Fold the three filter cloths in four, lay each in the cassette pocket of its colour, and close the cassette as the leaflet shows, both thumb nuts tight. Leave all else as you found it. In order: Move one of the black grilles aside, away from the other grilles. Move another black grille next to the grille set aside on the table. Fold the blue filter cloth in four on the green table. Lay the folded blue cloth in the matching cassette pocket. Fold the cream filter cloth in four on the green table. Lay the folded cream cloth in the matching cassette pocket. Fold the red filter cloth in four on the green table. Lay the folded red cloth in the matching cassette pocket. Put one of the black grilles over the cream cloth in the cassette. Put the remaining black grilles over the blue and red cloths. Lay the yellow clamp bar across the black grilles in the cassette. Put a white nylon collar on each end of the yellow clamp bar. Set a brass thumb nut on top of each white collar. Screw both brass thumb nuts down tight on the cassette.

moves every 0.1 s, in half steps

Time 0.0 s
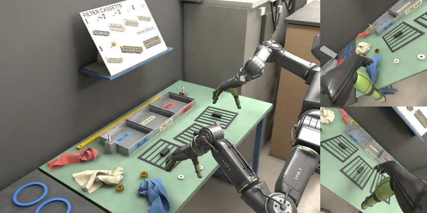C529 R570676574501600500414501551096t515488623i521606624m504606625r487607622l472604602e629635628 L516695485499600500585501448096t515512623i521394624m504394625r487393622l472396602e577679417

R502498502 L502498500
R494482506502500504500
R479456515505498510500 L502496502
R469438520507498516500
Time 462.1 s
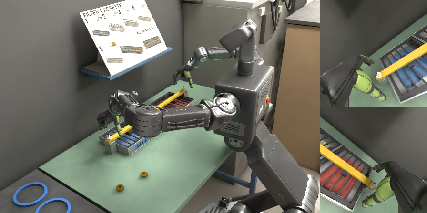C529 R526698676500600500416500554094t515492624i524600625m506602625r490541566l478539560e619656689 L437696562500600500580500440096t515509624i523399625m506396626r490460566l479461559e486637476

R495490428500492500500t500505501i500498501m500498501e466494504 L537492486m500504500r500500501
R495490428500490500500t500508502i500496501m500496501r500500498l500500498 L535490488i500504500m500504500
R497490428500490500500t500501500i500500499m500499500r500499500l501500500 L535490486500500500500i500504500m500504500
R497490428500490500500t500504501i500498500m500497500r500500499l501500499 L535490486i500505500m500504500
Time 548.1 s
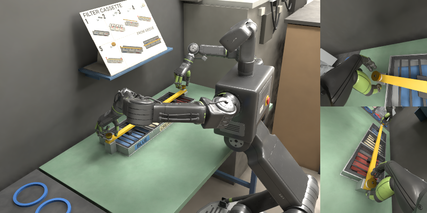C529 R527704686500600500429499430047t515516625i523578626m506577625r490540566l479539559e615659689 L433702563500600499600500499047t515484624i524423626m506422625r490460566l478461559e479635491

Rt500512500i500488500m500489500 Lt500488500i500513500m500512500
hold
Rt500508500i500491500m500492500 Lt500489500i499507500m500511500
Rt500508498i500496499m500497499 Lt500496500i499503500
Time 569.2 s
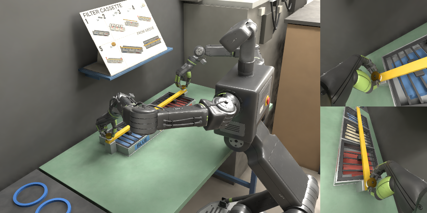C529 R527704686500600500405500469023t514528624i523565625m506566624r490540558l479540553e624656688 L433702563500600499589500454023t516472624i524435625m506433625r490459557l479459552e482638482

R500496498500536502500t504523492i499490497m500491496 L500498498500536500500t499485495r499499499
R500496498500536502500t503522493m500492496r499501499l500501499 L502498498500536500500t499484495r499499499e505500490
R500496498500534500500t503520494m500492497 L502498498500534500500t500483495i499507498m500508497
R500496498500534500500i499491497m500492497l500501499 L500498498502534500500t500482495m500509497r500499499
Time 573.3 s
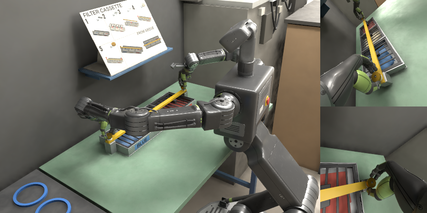C529 R527704686499600500475500597032t515524624i524571625m506570625r490542556l478541551e606657689 L432702564500600501449501414032t516477624i524431625m506430625r490457556l478458551e475649498

Rt500491500i500508500m500508500r500499504l500499503 Lr500501504l501503503
Rt500494500r500498507l501498506 Lt499505500r500502507l501502506
Rr500499504l500499504 Ll500501505
Rr500500504l500500503 Lr500500504
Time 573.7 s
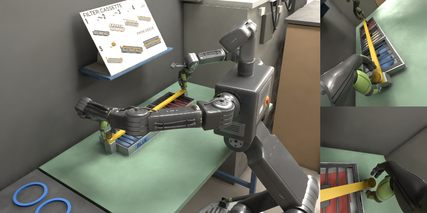C529 R527704686499600500475500597046t515516624i524577625m506577625r490541563l478540557e606657689 L433702564500600501449500414047t515484624i524422625m506423625r490460563l479461557e475649498

Rr500500502l500500502 L502498498r500500502l500500502
Rr500499503 L502500498r500500502l500500502
R502498500500498500500r500500502 L502500498500498500500
R502498500500486500500r500500501l501500501e510494499 L502498498500486500500
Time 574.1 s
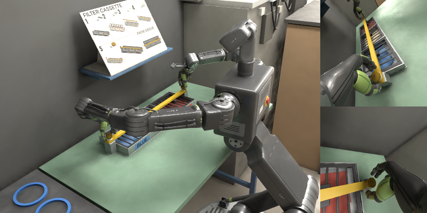C529 R527704686499600500473500596046t515516624i524577625m506577625r490540566l478540558e606657689 L433702563500600500451500413046t515484624i524422625m506422625r490459565l478461559e475649498

R502498498500472500500r500500501 L502498500500472500500r500500501
R502498498502466500500 L502496500500466500500
R502498498502466500500l500499501 L504498498500466500500
R502498500500466500500 L502498498500466502500
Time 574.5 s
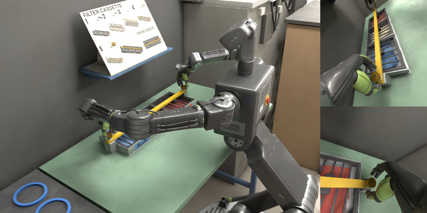C529 R527704686500600501450499587046t515516624i524577625m506577625r490540566l479539559e612656689 L433702563500600500474500403046t515484624i524422625m506422625r490459566l478461560e477648491

R502498500500466500500 L502498498500464502500
R502498500500466500500 L502496500502464500500
R502498500500466502500 L502496500502466500500
R502498500500466502500 L502498500500466500500
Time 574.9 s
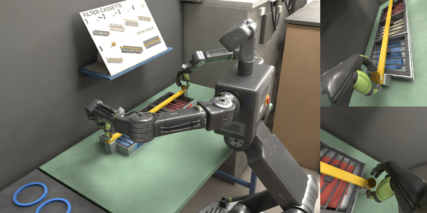C529 R527704686499600501430499571046t515516624i524577625m506577625r490540566l479539560e619656689 L433702563500600500500500400046t515484624i524422625m506422625r490459566l478461560e479647485

R502498500500464500500 L502498500500466500500
R502498500500466500500 L502498500500466502500
R502498500500466500500 L500498498500466502500
R502496500500466500500 L502496500500466500500e509482487
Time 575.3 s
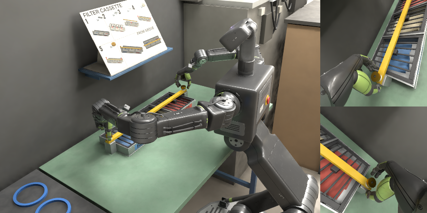C529 R527704686500600500415500553046t515516624i524577625m506577625r490540566l479539560e624656688 L433702563499600500523500403046t515484624i524422625m506422625r490459566l478461560e481645480

R502498500500466500500 L502498498500466500500
R502498500498466502500 L502498498500466500500
R502498498498466502500 L502498500500466500500
R502498500500466500500 L502496500500466500500
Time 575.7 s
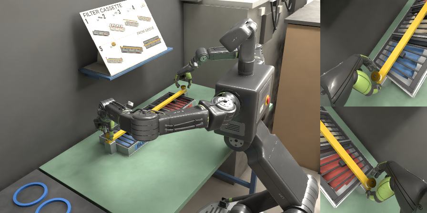C529 R527704686499600499404499526046t515516624i524577625m506577625r490540566l479539560e627656687 L433702563500600500549500413046t515484624i524422625m506422625r490459566l478461560e483642479

R502498500502466500500 L500496500500464502500
R502498500500466500500 L502498500500464502500e502480504
R502498500500464500500e498494502 L502498500500466500500
R502498498500464500500 L502498498500466500500
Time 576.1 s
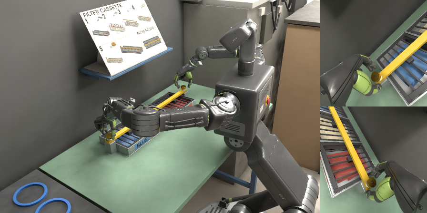C529 R527704686500600500400500500046t515516624i524577625m506577625r490540566l479539560e627655687 L433702563499600500570500429046t515484624i524422625m506422625r490459566l478461560e483638479

R500496498500466500500 L502498498500464500500
R500498498500466500500 L502498500500464500500
R502498500500466500500 L500496500500466500500
R502500500500464500500 L502496500500466500500
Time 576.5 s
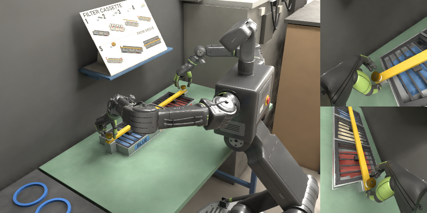C529 R527704686500600499403500475046t515516624i524577625m506577625r490540566l479539560e625655688 L432702563500600500586500450046t515484624i524422625m506422625r490459566l478461560e482637481

R502498498500464500500 L502498500500466500500
R502498498500466500500 L502498500500466500500e493488520
R502498498502466500500 L502498498500464500500
R502498498502466500500 L502498498500464500500
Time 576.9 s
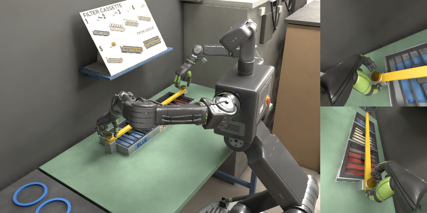C529 R527704686500600500413500450046t515516624i524577625m506577625r490540566l479539560e621657688 L433702563500600500597500474046t515484624i524422625m506422625r490459566l478461560e481635485

R502498500500466500500 L502498498500466500500
R500498500500466500500 L500498500498466500500
R500498498500468500500 L500498500498468500500
R502498498500480500500 L502498500500480500500
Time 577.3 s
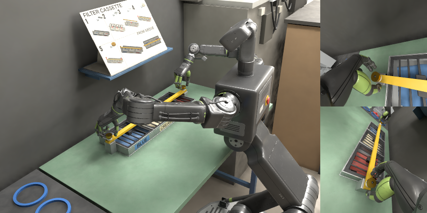C529 R527704686500600499428499431046t515516624i524577625m506577625r490540566l479539560e615658689 L432702564500600499600500498046t515484624i524422625m506422625r490459566l478461560e479634491

hold
hold
hold
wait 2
R500498498
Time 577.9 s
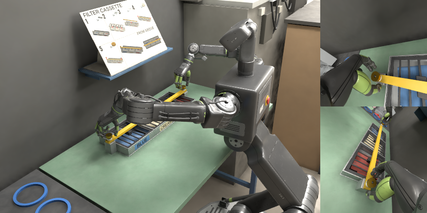C529 R527704686500600499428499430046t515516624i524577625m506577625r490540566l479539560e615658689 L433702563500600500600500499046t515484624i524422625m506422625r490459566l478461560e479634492

R500500498
hold
hold
hold
Rt500512500i500488500m500489500 Lt500488500i499511500m500512500
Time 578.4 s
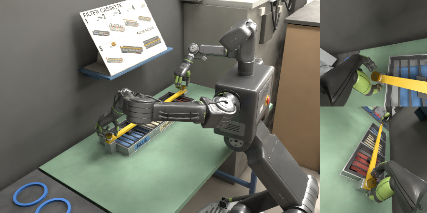C529 R527704686500600499428499430046t515516624i524577625m506577625r490540566l479539560e615658689 L433702563500600500600500499046t515484624i524423625m506423625r490459566l478461560e479634492

hold
Rt500511500i499489500m500489500 Lt500489500i500511500m500511500
Rt500506498i499497499m500498499r500500499l500500499 Lt501495499i500502500m500502499r500500499
Rt501515496i499495498m500495498r500500497l501500498 Lt501485496i499505499m500506497r500500497l501499498
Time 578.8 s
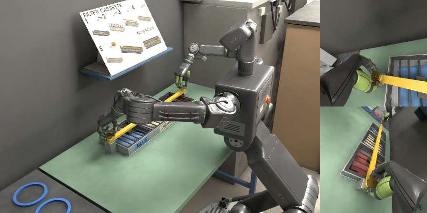C529 R527704686500600499428499430026t515526624i524566625m506567625r490540566l478539559e615658689 L433702563500600500600500499026t515473624i524433625m506432625r490459566l478461560e479634492

Rt502525491i499490496m500490495l501500497 Lt502476492i498510497m499511495
R500496498500508500500t503525491i498489496m500489495r500500497 L500498498500508502500t502478493i499509497r500500497l501499497e502494498
R500496498500522500500t502526491i498487496m500487495r500500497l501500497 L500498498500522500500t501482495m499511497r500500497
R500494496500530500500r500500497 L500498496500532500500t501481494i499509498l500500498
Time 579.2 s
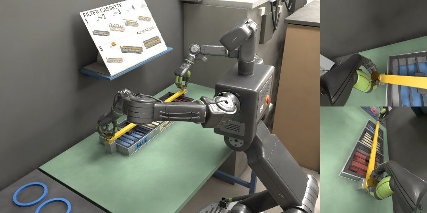C529 R527705686500600499421500438022t515528624i524565624m506566624r490540562l479539556e616658689 L433702564500600499599500488023t516472624i523435624m506434625r490459562l479460556e479633490

R500494498500534500500r500500497l501501498 L500498496500534500500t501482494i499508498m500510497r500500497l500500498
R500496498500536502500r500500497l500500498 L500498498500534500500t500481494l500500498
R500496498500536502500t503524492i498489497m499488496l500500498 L500498498502534500500t500479493i499509497m500510496r500499497l500499498
R500496498500534500500r500501497l500500498 L500498498502536500500t500478493m500511496l500499498
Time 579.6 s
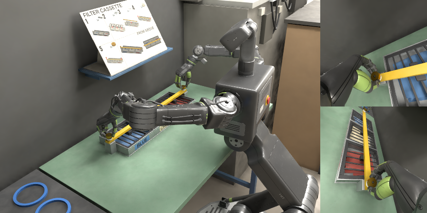C529 R527705686500600499409499458022t514528624i524565625m507566625r490540559l479539554e622657688 L433702563500600499594500466022t516472624i523435625m506434625r490459559l479460554e481635485

R500496498500534500500t503522492i499490497m499489496l500501498 L500498498500536500500t499485496i499506499m500508497r500499497l500499498
R500496500500534500500t503521493i499491497e516488499 L500498498500534500500t499483495m500509497l500499498
R500496500500534500500t503520494m500490497r499501499l500501499 L500498498502534500500t499481494i499507498r500499498
R500496500500534500500t502519494i498492498m500491497l500501499 L500498498502534500500t499480493i499508497m500510496
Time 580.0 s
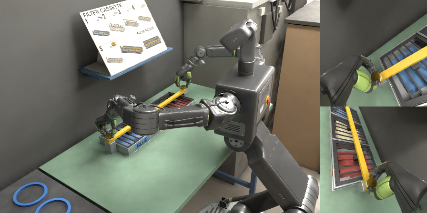C529 R527704686500600499401500485023t515528624i524565625m506566625r490541557l479540551e625655688 L433702563499600500580500440023t516472624i523435625m506434625r490458556l478458551e483638481

R500496498500536500500r500501499 L500500498500534500500t499481494m500509496r499499499l500500499
R500496498500536500500t502518494r500501499l500501499 L500500498500534500500t499482494i499506498
R500496500500534502500t502518495i499492498r500502499 L500498498500534500500t499481494i499507498m500509497
R500496500500534500500t502517495m499492497l500501500 L500498498500536500500t499479493r500499500
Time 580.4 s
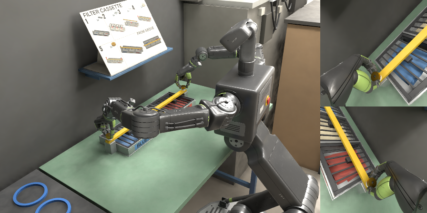C529 R527704686499600499400499508023t515528624i524565625m506566625r490542556l478541551e627655687 L433702563499600500565500424023t516472624i523435625m506434625r490458556l478458551e483639479

R500496500500536500500 L500498498502536500500t499478493i499508498m500510496
R500496500502536500500 L500498498502534498500
R500496500502534500500 L500498500500534498500
R500496500500534500500 L500500500500536500500t499479493
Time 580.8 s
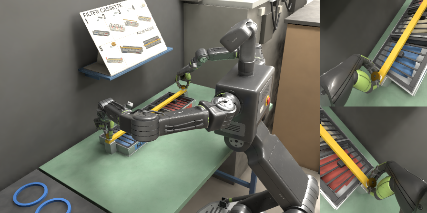C529 R527704686499600500407499537023t515527624i524565625m506566625r490543556l478542551e626655687 L433702563500600500540500408022t516472624i524436625m506434625r490457556l478458551e483642479

R502496500500536500500t501519494m500492496 L500500500500536500500
R502496500500536500500 L500498500500534500500
R500496500500534500500 L500498500500534500500t499480494i499507498m500509497
R500496500500534500500t502520493i498491497m500490496 L500500500500536500500
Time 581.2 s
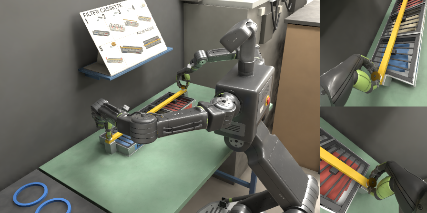C529 R527705686499600500420499560023t515528624i524565625m506566624r490543556l478542551e623656688 L433702563499600500515500401023t516472624i524435625m506434625r490457556l478458551e481646481

R502496500500536500500t502522493 L500500500500536498500t498480494
R502496500500536500500e472496504 L500500500500534498500t498481494
R500496500500534498500t502522493i498490497m499489496 L502500500500534500500i499506498
R502496500500534498500 L502500500500536500500
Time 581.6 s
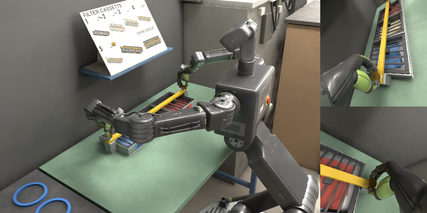C529 R527705686500600500438500578023t515528624i524565625m506566624r490543556l478542551e618655689 L433702563499600501489501401023t515472624i524435625m506434625r490457556l478458551e479648485

R502496500500534500500i499491497m500490496 L502500500500536498500
R502496500500534500500t502521493 L502498502500536498500e486500537
R502496500500534500500 L502500502498534500500
R502496500500536500500 L502500502498534500500
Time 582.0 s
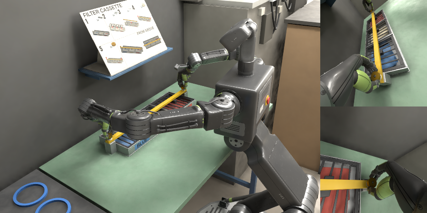C529 R527705686499600500460500592023t515528624i524565625m506566625r490543556l478542551e611656689 L433702563499600500464500407023t515472624i524435625m506434625r490457556l478458551e476649492

R502496500500536500500 L502498502500536500500t498480493i498507498
R502496498500526500500t502520494i498492498 L502498502500528498500
R502496498500512498500 L502498502500514498500
Rm499490496 Lt499479493i499509498m500511496
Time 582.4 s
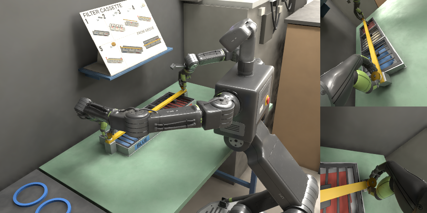C529 R527705686500600500475500597023t515528624i524565625m507566625r490543556l478542551e605657689 L432702563500600501449501414023t515472624i523435625m506434625r490457556l478458551e475650498

Lt499477493
hold
Rt501510498i499496499m500495499 Lt499488497i499504499m499506498
Rt500499500i500499500m501500500 Lt500500499i499500500m499500500
Rt500498500i500502500m500502500 Lt500502500i500497500m500498500
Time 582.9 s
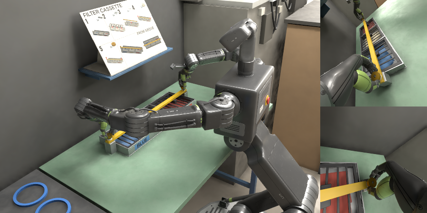C529 R527704686500600500475500597024t515527624i524566625m506567625r490543556l478542551e605657689 L432702563500600501449501414024t515473624i524435625m506434625r490457556l478458551e475650498

Rt500496500i500504500m500504500 Lt500504500i500495500m500496500
Rt500490500i500511500m500510500r500499502l500499501 Lt499509500i500489500m500489500r500501502l500501501
Rt500490500i500511500r500500504l501497503 Lt499510500r500504504l501503503
Rt500493500i500507500m500506500r500499504l500499504 Lm500494500r500501505l501502505
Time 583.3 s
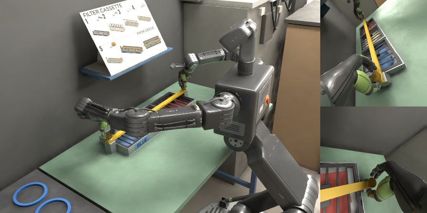C529 R527704686500600500475500597042t515519624i524576626m506576625r490543558l478541552e605657689 L432702563500600501449501414042t515481624i524425625m506424625r490458558l478460552e475650498

R502498500r500497504l500499503 Lt500503500r500501503
Rr500497504l501499506 Lr500499505
Rr500499504 Lt500499500l500499503
Rr500501503
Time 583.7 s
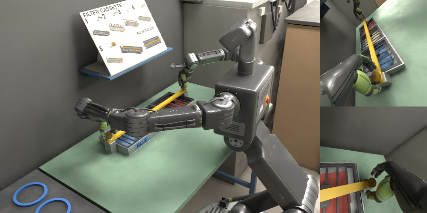C529 R527704686500600500475500597047t515516624i524578625m506578625r490540563l479539558e605657689 L433702563500600501449501414047t515484624i524423625m506423625r490459563l478460556e475650498

Rr500500502 L502500500r500500502l500500502
R502498500500492500500r500500502 L502500500500492502500l500500501
R502498500500478500500 L502498500500478502500r500501501
R502498498500468502500 L502496498500468500500r500501501l501500501
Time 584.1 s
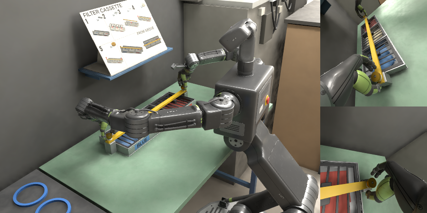C529 R527704686500600500468500595047t515516624i524578625m506578625r490540566l479539559e607657689 L432703564499600501456500410046t515484624i524423625m506423625r490459565l478460558e475650495

R504498498500466502500 L502496498500466500500
R502498500500466500500e532492500 L502498498500466500500
R500498500500466500500 L502498500500464500500l500501501e512486471
R502498500500466500500 L502498500500464502500
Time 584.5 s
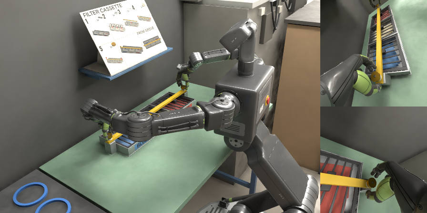C529 R527704686500600500447500585047t515516624i524578625m506578625r490540566l479539559e614656689 L433703563500600500477500403046t515484624i524423625m506423625r490460566l479460559e478648489

R504498500500466502500 L502496498500466502500
R502496500500466502500 L502494498502466500500
R502498500500466500500 L502498500502466500500
R502498500500466500500e524494496 L502498500500466500500
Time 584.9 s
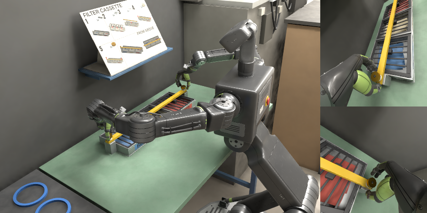C529 R527704686500600500425500566047t515516624i524578625m506578625r490540566l479539559e621656688 L433702563500600501507501400046t515484624i524423625m506423625r490460566l478461560e480646483

R500498500500464500500 L502498500500466500500
R502498500500466500500 L500498500500466502500
R502498498500466502500 L502500498500466502500
R502498500500466502500 L502496498500466500500
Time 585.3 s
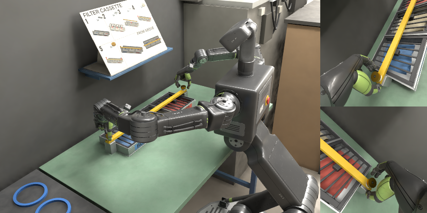C529 R527704686500600500410500544047t515516624i524578625m506578625r490540566l479539559e625655688 L432703563499600500532501405046t515484624i524423625m506423625r490460566l478461560e482644480

R502498500500466500500 L502496498500466500500
R502498500500466500500 L502496500500464500500
R502498500500466500500 L502498500500464500500
R502498500500466500500 L502498500500466500500e502482502
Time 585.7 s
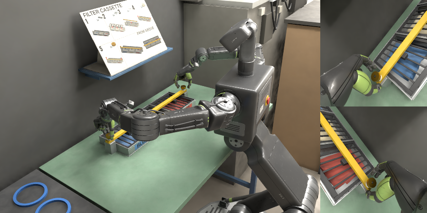C529 R527704686500600500402500520047t515516624i524578625m506578625r490540566l479539559e627655687 L433702563500600500556500417046t515484624i524423625m506423625r490460566l478461560e483641478

R502498498500464500500 L502498500500466500500
R502498498500464500500 L502498500500466500500
R500498500500466500500 L502498498498464500500
R500498500500466502500 L500496498500464500500
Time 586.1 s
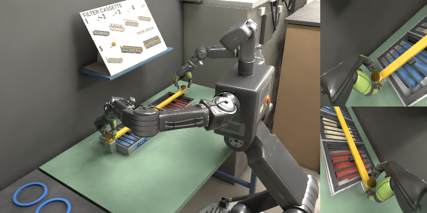C529 R527704686500600499400500494047t515516624i524578625m506578625r490540566l479539559e626655687 L433702563500600500575500434046t515484624i524423625m506423625r490460566l478461560e483638480

R502498498500466500500 L500498500500466502500
R502498498500464500500 L502498500500466502500e495488516
R502498498500464500500e482494505 L502498500500466500500
R502498500500466500500 L502498498500464500500
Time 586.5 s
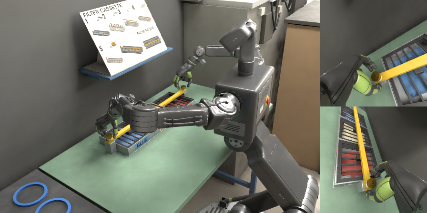C529 R527705686500600499405500468047t515516624i524578625m506578625r490540566l479539559e624656688 L432702563499600500590500455046t515484624i524423625m506423625r490460566l478461560e482636483

R500496500502466500500 L502498500500464500500
R502498498502466500500 L502498500500466500500
R502498498500466500500 L500496498500466500500
R502498498500466500500 L502498498500466500500
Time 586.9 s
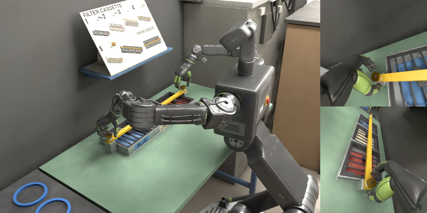C529 R527704686500600499417500445047t515516624i524578625m506578625r490540566l479539559e619656689 L433702563500600500598500481046t515484624i524423625m506423625r490460566l478461560e480635487

R502498498500466500500 L502498500500466500500
R502498498500472500500 L502498498498474500500e492490529
L502498498498488500500
hold
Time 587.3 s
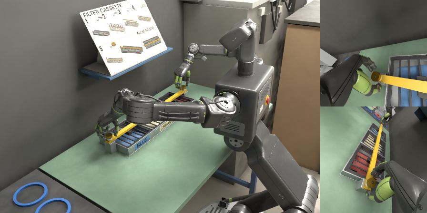C529 R527704686500600499429499430047t515516624i524578625m506578625r490540566l479539559e615656689 L433702563500600499600500499046t515484624i524423625m506423625r490460566l478461560e479634492

hold
hold
Rt500506500i500494500m500494500 Lt500494500i500506500m500506500
Rt500512500i500488500m500488500 Lt500488500i500512500m500512500
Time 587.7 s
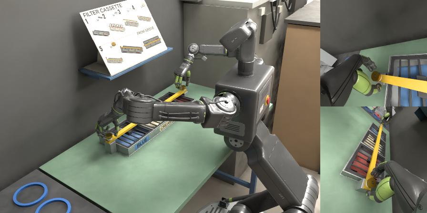C529 R527704686500600499428499430045t515517624i524577626m506576625r490540566l479539559e615657689 L433702563500600499600500499044t515483624i524424625m506424625r490460566l478461560e479634492

Rt500512500i500488500m500488500 Li500512500m500512500
Rt500502500i500498500m500499500 Lt500497500i500501500m500502500
Rt501509498i499495499m500496498r500500498l500501499 Lt501490498i499504499m500504498r500500498l501499498
Rt502520494i498491497m500491496r500500497l500500497 Lt502480494i499508497m499508496r500500497
